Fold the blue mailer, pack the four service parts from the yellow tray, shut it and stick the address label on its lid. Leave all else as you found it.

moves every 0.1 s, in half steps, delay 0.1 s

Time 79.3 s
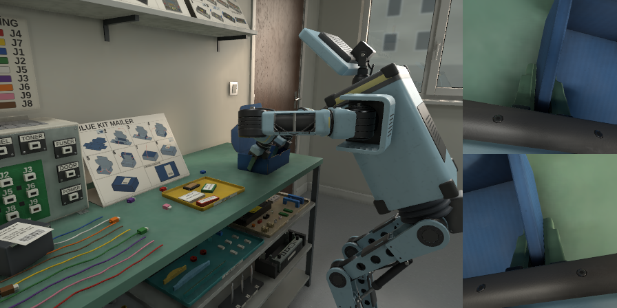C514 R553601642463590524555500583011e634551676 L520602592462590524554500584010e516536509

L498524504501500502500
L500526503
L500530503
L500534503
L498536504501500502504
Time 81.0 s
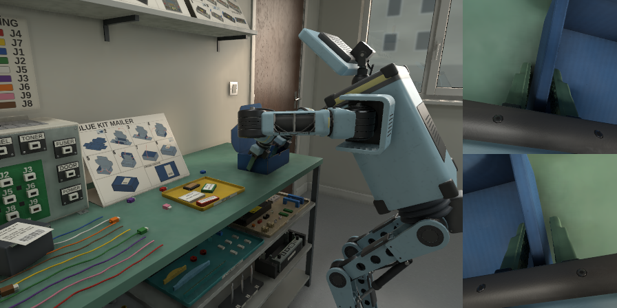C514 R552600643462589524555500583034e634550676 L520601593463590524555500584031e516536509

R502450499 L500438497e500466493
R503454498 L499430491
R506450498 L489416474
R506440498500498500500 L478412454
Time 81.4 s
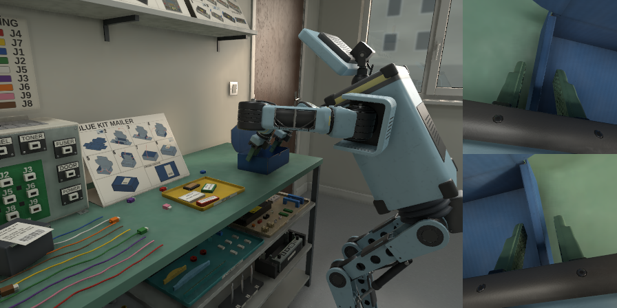C514 R553590643462589525555500584036e634546677 L520588592462589525555500584036e516528507

R506432498501492502500 L459436428e502468416
R506434498501482504500 L444472410497504500503e505488396
R503434498497464510500 L435494404490522500500e513506386
R503434498495450513500 L433504405484544499511e519512389
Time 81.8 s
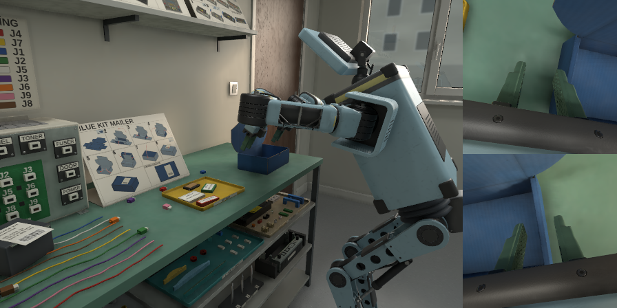C514 R554576642458588522549501587036e636539678 L512574578462589525556500583036e517522489

R504434502497444517500 L434508407480556497500
R505434504497442517500 L436508408479560498518
R502438506496444515500 L436510408479560498500
R500440510496444515497 L434512410478560496507
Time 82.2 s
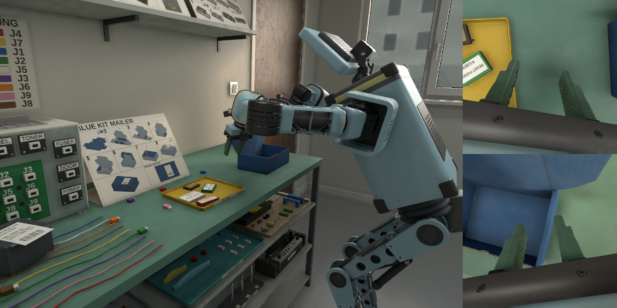C514 R555559642443582496504507600036e651535684 L496576554476594525586509550054e524526464

R493444517497444517500 L433512408478562496500
R484448526497442517500e512504504 L432512406478564496508e511500478
R475456530497440517500 L432512403478564496500e506498488
R467462533497440517500 L431510402477564499504e500500497
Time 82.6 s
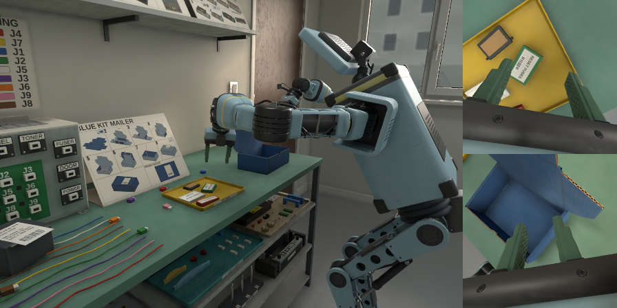C514 R554549646441575472466508594033e654535685 L483578536489598519599509509069e526527459

R463474534497442517500 L431510405477562499500
R460482538497442517500 L429512403476564497500
R466490531498452514500 L444510420480554497500
R474492523500464510500 L457506439484540499500
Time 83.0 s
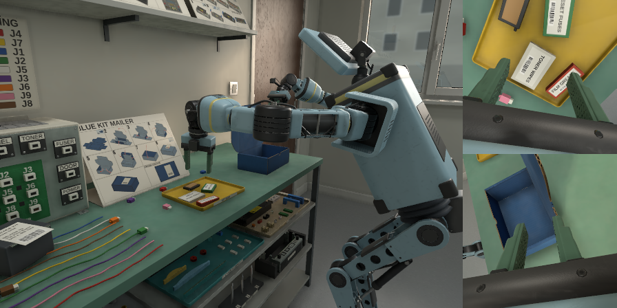C514 R546541653451567445427504569033e643537682 L468580515498600507592504461073e526527460

R486496512501480504500 L477504467490522500500
R495500503500494503500 L493500490
L497500500
L498500501
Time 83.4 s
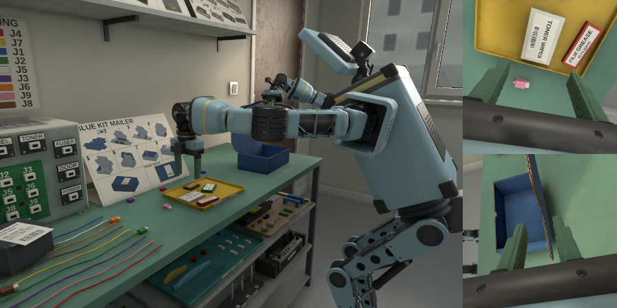C514 R542540656458564436416500554033e635536678 L462581506500600500583500444073e524527462

hold
R500500500
hold
R502500499
hold
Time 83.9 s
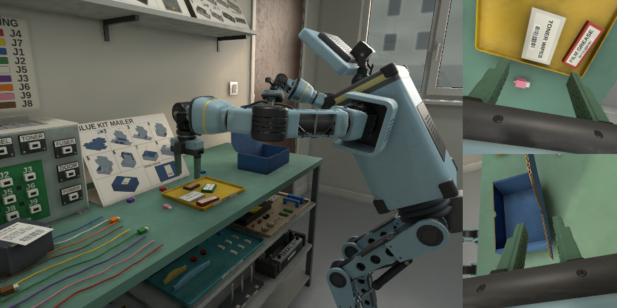C514 R542540657458564436416500555033e635536678 L462581506500600500583500444073e524527462

hold
L505520507500502500500
L508544514500504500500
L510566518500506500500e496512505
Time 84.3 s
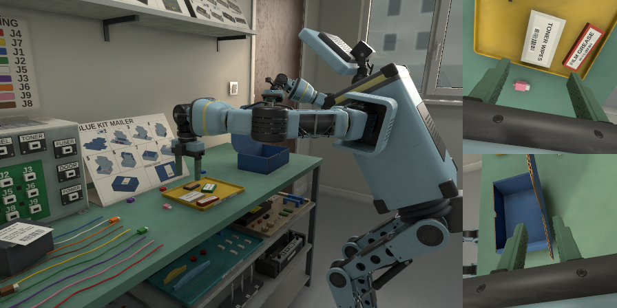C514 R542540656458564436416500555033e635536678 L463584507500600500582500443073e524528462

L508576519
L505568511501502502500
L503556505
L501536502
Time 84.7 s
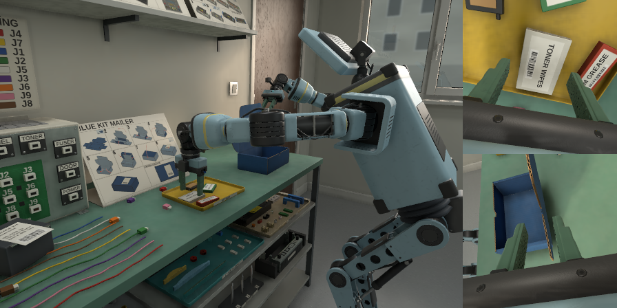C514 R542540656458564436416500555033e635536678 L464599510499600500581500441073e523532464

L500518500
L500508500
hold
hold
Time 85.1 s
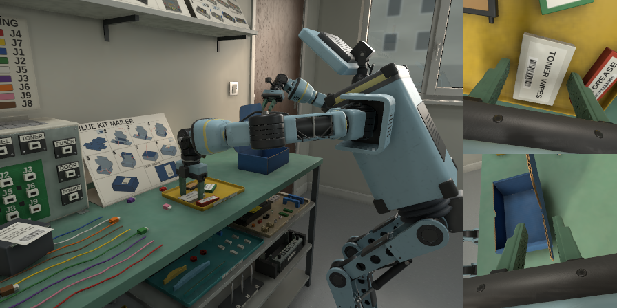C514 R542540656458564436416500555033e635536678 L464603511499600500581501441073e523534464

L500500500500500500460
L500500500500500500460
L500500500500500500460
L500500500499500498490
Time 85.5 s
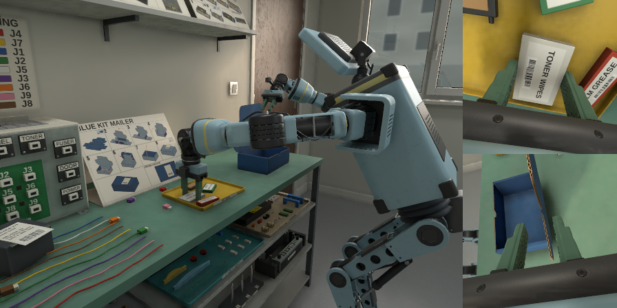C514 R542540656458564436416500555033e635536678 L464603511499600500581501441054e523534464

L500500500499500498490
L500500500500500500490
L500500500500500500490
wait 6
L502498499
hold
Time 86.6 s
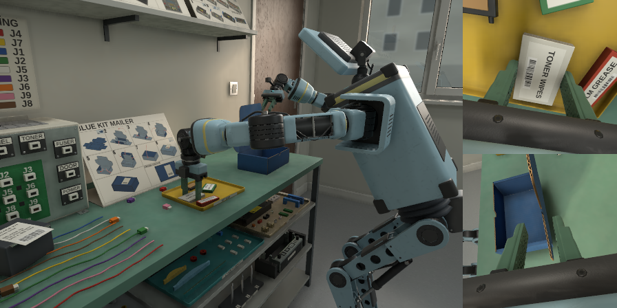C514 R542540656458564436416500555033e635536678 L464603511500600499581500441053e523534464

L500498500
hold
hold
L501484502
L502462503
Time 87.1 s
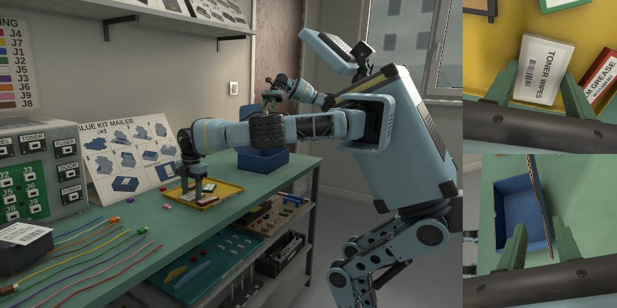C514 R542540656458564436416500555033e635536678 L464603510500600499581500441053e523533464

L510432515
L523410530500498500500e502468496
L539414548500482500500e500466503
L552434566500462500500e494474512
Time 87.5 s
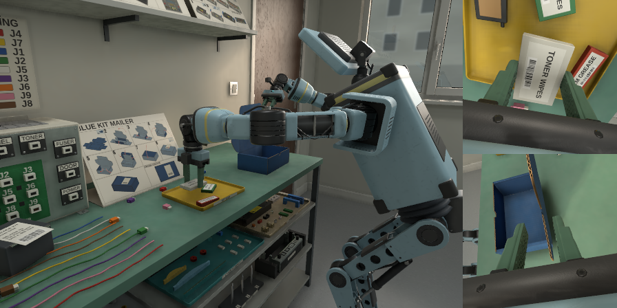C514 R542540656458564436416500555033e635537678 L467589514499600500581500442053e524529463

L562458581502448499500e492484520
R500500500 L567478588502440499500e490490527
L569488588502438499500e486490536
L569490588502438499500e486488542
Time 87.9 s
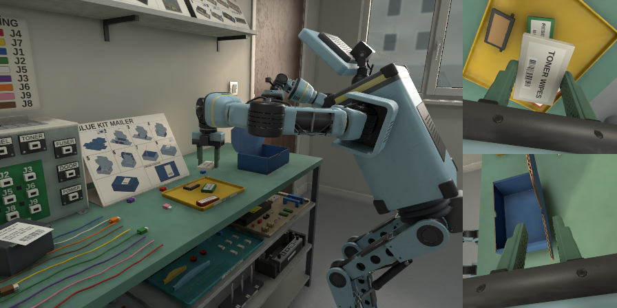C514 R542540656458564436416500555033e635537678 L480579531499600499597501475053e522525467

L570490590502436499500e486484549
L569490591502434499500e484486558
L568492589502434499500e487486561
L568494589502436499500e488486567
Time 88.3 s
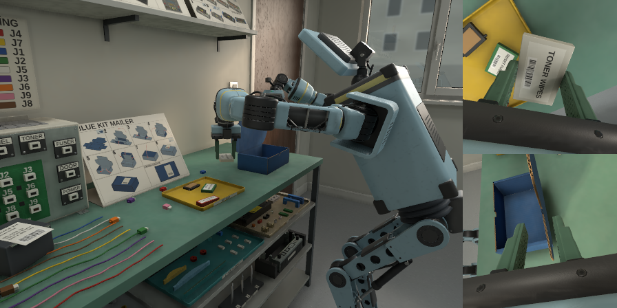C514 R543540656458564436416500555033e635537678 L495576550499600499597501523053e519522478

L568494589502436499500e491484575
L567494592502436499500e494484582
L567496592502438499500e498488584
L566498593502444499500e503490588
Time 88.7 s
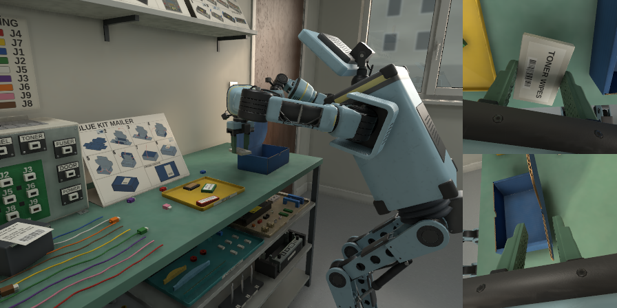C514 R542540656458564436416500555033e635537678 L510575571499600499575501566053e517518495

L562500591502466499500e509490589
L561498594e515492595
L562500596e522494597
L564502594
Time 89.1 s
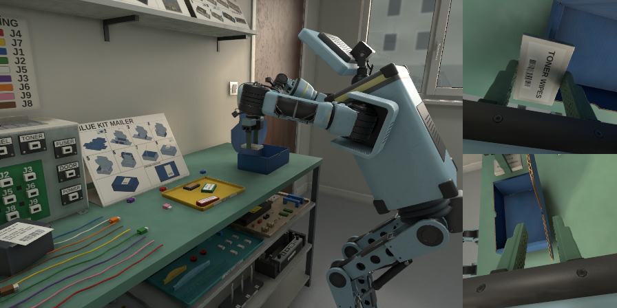C514 R542540656458564436416500555033e635537678 L523575591500600500555500584053e518516515

L563508593
L559518591
L552540581
L546564568e537532574
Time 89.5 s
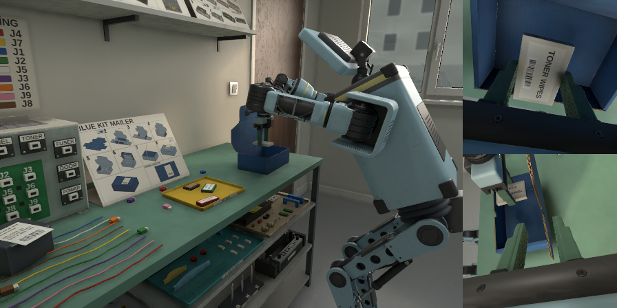C514 R542540656458564436416500555033e635536678 L537577612500600499555501584053e526518537

L531588547e528542554
L517600527e515554528
L504584509e507546517
L500560500
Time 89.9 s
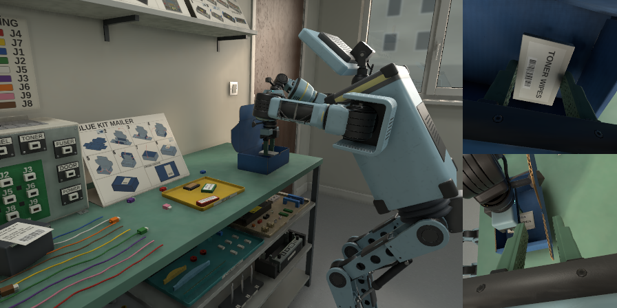C514 R543540656458564436416500555033e635537678 L544594624500600499555501584053e532527549

L499534498
L500518500500500500513
hold
hold
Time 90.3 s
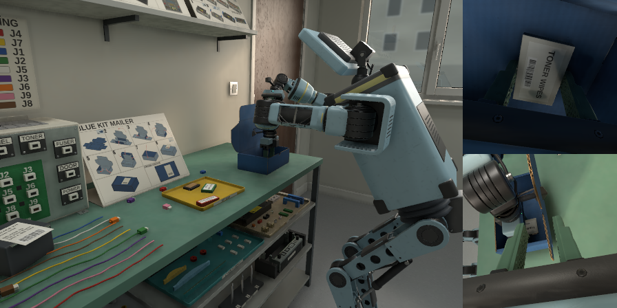C514 R542540656458564436416500555033e635537678 L544603624500600500555500584057e533532550

hold
L499500498
hold
hold
hold
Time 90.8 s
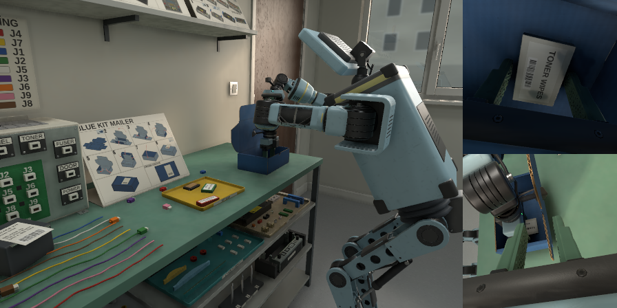C514 R542540656458564436416500555033e635537678 L544604624500600500555500584066e532532550

L500466500
L499428496
L490398482e486442473
L477390464e480434461
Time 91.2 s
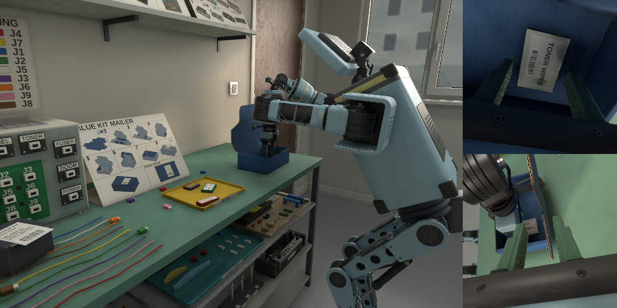C514 R542540656458564436416500555033e635537678 L544593623500600500555500584066e532528549

L457406435e467442433
L441438409500502500500
L430468393500518500500
L425492386497534500500
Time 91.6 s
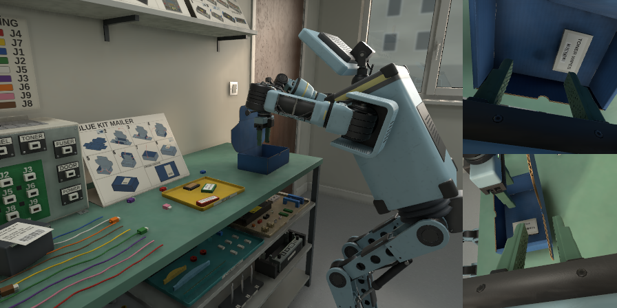C514 R543540656458564436416500555033e635537678 L534575607499600501557500582066e525516534

L423500388497544500500e468504385
L423500388498548501500e477504384
L423502388498548501500e486510385
L422506389497548500500e494514394
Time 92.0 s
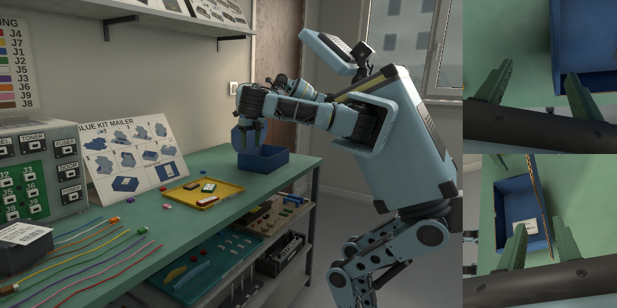C514 R542540656458564436417500555033e635537678 L517574582499600501581500559066e517517508

L420510390497548500500e501516401
L419508391498548501500e508514404
L417512392498548501500
L415514393498550501500
